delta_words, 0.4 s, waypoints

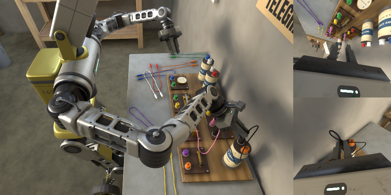R 352 612 359, 72 58 -38, -47 0 -88, 10. L 141 586 835, 28 67 -69, 93 -1 37, 24. Base. Camera 845, -1 75 66, 100 2 0

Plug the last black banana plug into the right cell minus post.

R down 7 tipaway 0 close 10 L right 0
